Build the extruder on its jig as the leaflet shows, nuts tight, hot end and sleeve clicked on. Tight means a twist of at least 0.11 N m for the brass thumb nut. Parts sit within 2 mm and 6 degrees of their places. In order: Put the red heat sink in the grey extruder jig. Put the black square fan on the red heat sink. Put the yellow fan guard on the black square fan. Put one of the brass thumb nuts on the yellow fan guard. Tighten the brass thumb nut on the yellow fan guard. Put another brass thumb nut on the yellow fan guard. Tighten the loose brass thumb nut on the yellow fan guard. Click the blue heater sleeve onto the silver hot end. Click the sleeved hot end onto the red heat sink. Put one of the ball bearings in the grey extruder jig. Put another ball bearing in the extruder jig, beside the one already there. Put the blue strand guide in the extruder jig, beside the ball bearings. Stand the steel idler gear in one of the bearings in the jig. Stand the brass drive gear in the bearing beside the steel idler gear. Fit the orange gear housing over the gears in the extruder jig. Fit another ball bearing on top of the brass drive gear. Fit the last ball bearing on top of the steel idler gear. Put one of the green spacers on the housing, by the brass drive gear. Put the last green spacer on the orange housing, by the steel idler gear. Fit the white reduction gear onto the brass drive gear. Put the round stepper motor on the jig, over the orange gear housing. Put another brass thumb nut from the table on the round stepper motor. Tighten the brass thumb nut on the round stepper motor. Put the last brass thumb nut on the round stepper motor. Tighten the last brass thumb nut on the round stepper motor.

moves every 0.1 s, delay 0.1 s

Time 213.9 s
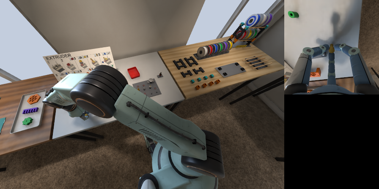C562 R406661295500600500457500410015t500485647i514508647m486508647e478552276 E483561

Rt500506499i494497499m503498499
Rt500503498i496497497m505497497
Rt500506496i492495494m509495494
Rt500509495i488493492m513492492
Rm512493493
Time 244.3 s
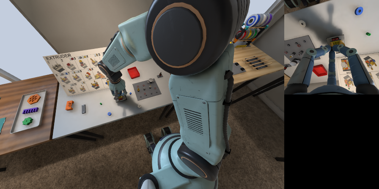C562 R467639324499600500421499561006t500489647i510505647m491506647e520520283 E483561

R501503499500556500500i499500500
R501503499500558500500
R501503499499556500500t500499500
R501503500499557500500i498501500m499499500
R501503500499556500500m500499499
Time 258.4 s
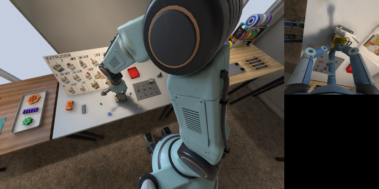C562 R468642324500600500487500599010t500489646i514507646m490507646e519521284 E483561

R499499501500517500500m517489488
R499499501500517500500t500518490i476489485m519487486
R499500501500517500500t500520488i473488483m521485484
R499500501500517501500t500521487i472488481m521484483
R499499501500518501500
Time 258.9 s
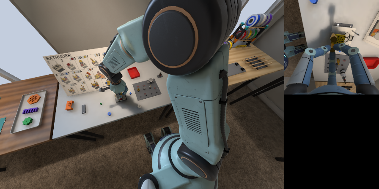C562 R468642324500600500519500598010t500489646i514505646m491509645e519521284 E483561

R499499501500518500500i472490482m520483484
R499499501501518500500i471491482m519482484
R499499501501517500500
R499499502500517500500i470492481m518481484
R500499502500518500500
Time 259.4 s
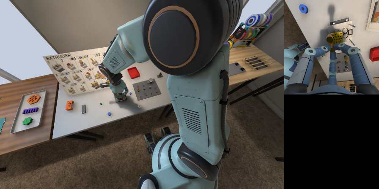C562 R467642324500600500549500587010t500489646i515505646m492509645e519521284 E483561

R500499502500518500500i470493481m517480484
R500499502500518500500
R500499502500516501500
R500499502501511501500i469494481m517480484
hold
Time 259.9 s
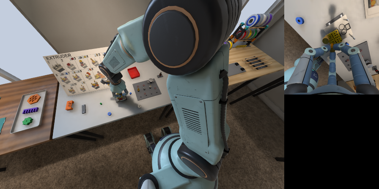C562 R467642324500600500570500571010t500489646i514505646m492508645e519521284 E483561

hold
Ri469495481m516479484
R500500500500500500500
hold
hold
Rt501521487i469495481m516478484
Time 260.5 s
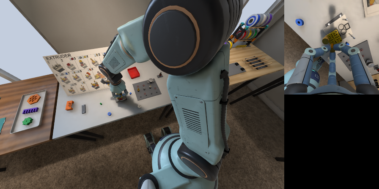C562 R467642324500600500571500570010t500489646i514506646m491508645e519520284 E483561

R501500501500500500500t501518489i472496484m514480486
R501500501500494500500t500508496i488497495m507492496
R501499502500487499500t500499500i501500500m500501500
R501499502500490499500t500497500i502501500m498502500
R500500501500496500500t500497500i504503500m496503500
Rt500495499i504504500m494502500
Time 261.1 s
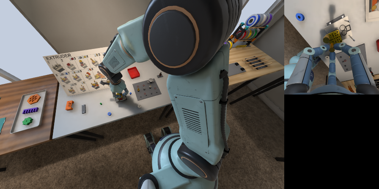C562 R467642324500600500561500579016t500484647i516507646m489510646e519521284 E483561

Rt500495499i502503500
Rt500496500i500502500m496500501
hold
R500499500t500495500i503503500m495502500
R498490498500498500500t500495500m495502500
R496479495500494500500
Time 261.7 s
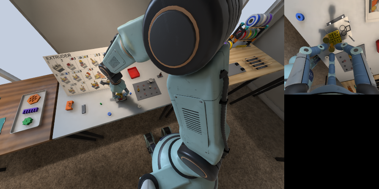C562 R467641324500600500561500579028t500477646i519511646m482511646e519520283 E483561

R488485486500480500500
R478500476500464500500
R474513472500455499500
R475520473500453500500
R477525474500452500500
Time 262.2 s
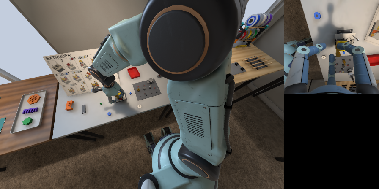C562 R458640314500600500509500600034t500475646i521512646m479513647e514521280 E483561

R478526475500453500500
R477528475500455500500
R478527476500460500500
R483526481500471500500
R489524487499484501500
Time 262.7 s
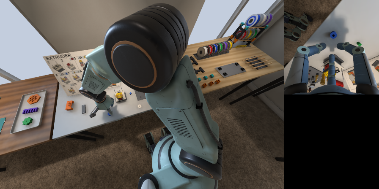C562 R446654300501600501434500575034t500475646i521512646m479513647e501529280 E483561

R495515494499493501500
hold
hold
R500507501
R500514501501501500500
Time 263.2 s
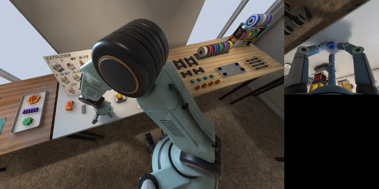C562 R444660298500600500427500568034t500475646i521512646m479513647e498531280 E483561

R500515501
R500511501
R500507500
hold
hold
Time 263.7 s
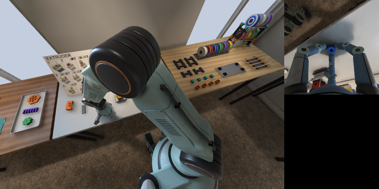C562 R444666298500600501428500569034t500475646i521512646m479513647e495534281 E483561

Rt500504500i496498500m504497500
hold
Rt500504500i496498500m504497500
Rt500504500i496498500m504498500
Rt500504500i496498500m504498500
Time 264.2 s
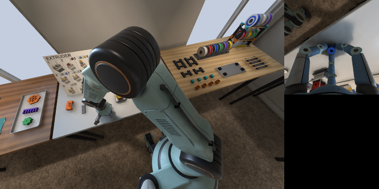C562 R444666298500600501428499569024t500480646i517510646m483510647e495534281 E483561

Rt500504500i496497500m504498500
Rt500500501i500499500m501500500
Rt500503499i496497498m505497498
Rt500506497i492495495m509495495
Rt500509496i489494494m511493494
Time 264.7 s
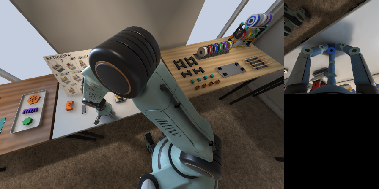C562 R444666298500600501428499569019t500482647i515508646m485509647e496534281 E483561

Rt500508496
hold
Ri490495495
hold
hold
R503484502500499500500
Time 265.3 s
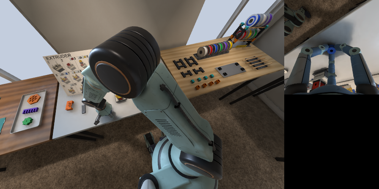C562 R444666298500600501428499569018t500482646i515508646m486508646e495534281 E483561

R507467505500497500500
R518457512500493500500
R529454520500488500500
R537453527500482499500
R542458530500477499500
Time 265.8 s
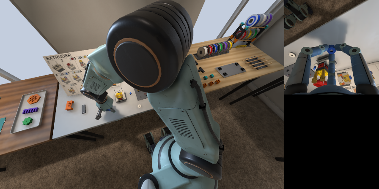C562 R453646305499600501419499558018t500482646i515509646m486508646e513521279 E483561

R547472534500471499500
R552489537500466499500
R553504539501464499500
R554512541501462499500
R555515541501461498500
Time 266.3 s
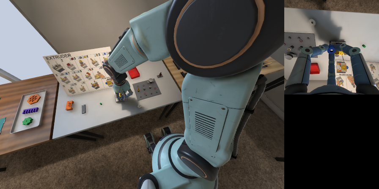C562 R479638324498600500400498503018t500482646i515509646m486508646e528516281 E483561

R555516540501462498500
R554516539501464499500
R553515538501467499500
R550516536501472499500
R543518532501478499500
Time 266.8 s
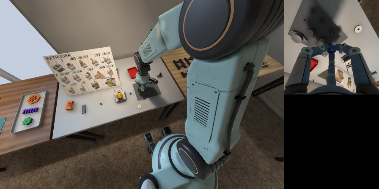C562 R508645345498600500419499441018t500482646i515509646m486508646e535519292 E483561

R530522522501486499500
R516524512501493499500
R506516506501497499500
hold
R500501500
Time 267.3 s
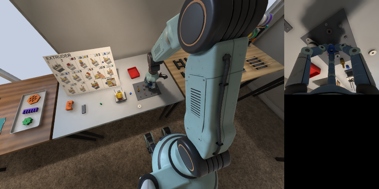C562 R520655353499600500432499427018t500482646i515509646m486508646e536525299 E483561

hold
hold
R500502500
R500505500
R500506501
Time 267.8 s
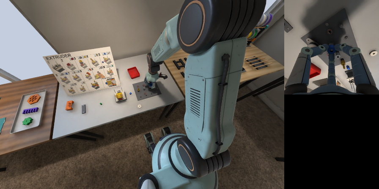C562 R520655353499600501432500427018t500482646i515509646m486508646e536525300 E483561

R500505501
R500504500
R500504500
R500505500
R500506500
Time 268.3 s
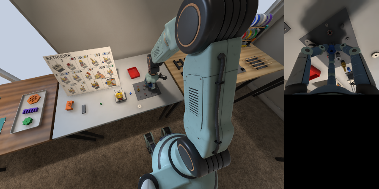C562 R520658353499600501432500427018t500482646i515508646m486508646e535526302 E483561

R500499500m508494496
hold
hold
hold
hold
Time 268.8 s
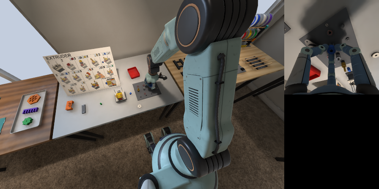C562 R520658353499600501432500427018t500482646i515508646m486508646e535526301 E483561

hold
R500501500
R500504500
R500506500
R500500500
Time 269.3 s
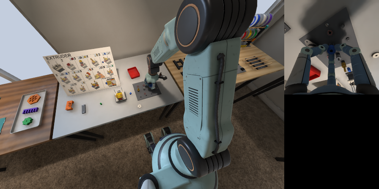C562 R520658354499600501432500427018t500482646i515508646m486507646e535527302 E483561

hold
R500500500
hold
hold
hold
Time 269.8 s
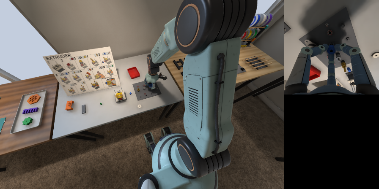C562 R520658353499600501432500427018t500482646i515508646m485507646e535526301 E483561

R500498500
R500496500
Rt500509496i491495496m510496495
hold
hold
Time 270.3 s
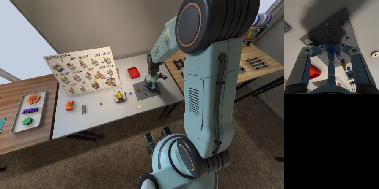C562 R520657353499600501432500427018t500482646i515509646m485508646e536526301 E483561

R500500500499499500500
hold
R500502500
R500503500
R500504500
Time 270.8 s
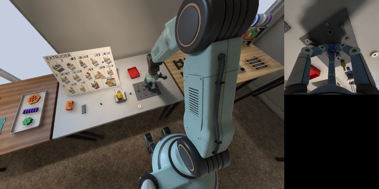C562 R520657353499600500433499426018t500483646i515509646m486509646e535526301 E483561

R500505500
R500505499
R500500500t500507497i489495495m508494496
R500499500
hold
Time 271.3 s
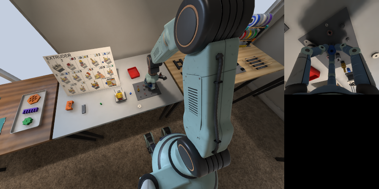C562 R519658353499600500433499426018t500483646i515509646m486508646e535527302 E483561

hold
hold
hold
hold
R500502500
R500505500
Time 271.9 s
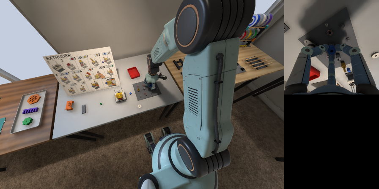C562 R519658353499600500433499426018t500483646i515509646m485508646e535527302 E483561

R500506500
R500504500
R500502500
hold
R500501500
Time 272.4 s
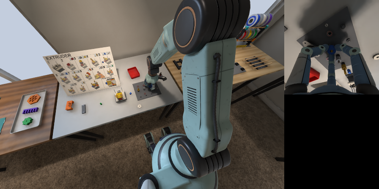C562 R519660353499600500433499426018t500483646i514509646m485508646e535528303 E483561

Ri491494495m510495496
hold
Rt500504498i494496497m506497497
Rt500501500i499499500m501499499
Rt500498500i502501500m499501500
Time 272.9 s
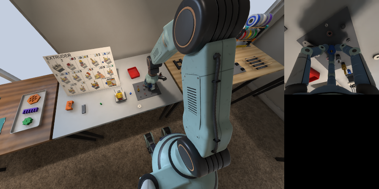C562 R519660353499600500433499426019t500482646i514509646m485508646e535528303 E483561

Rt500498500m498501500
hold
Ri501501500
R500498500
R500494500i501501500m499501500
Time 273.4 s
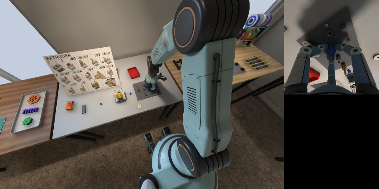C562 R520660353499600500433499426024t500480646i517511646m483509646e535528303 E483561

R500490500t500508501i493495501m504498500
R501489500t500509501
R501491499t500504500i496497500
Rt500503500i496497499m504498500
R500498500t500502500m504498500
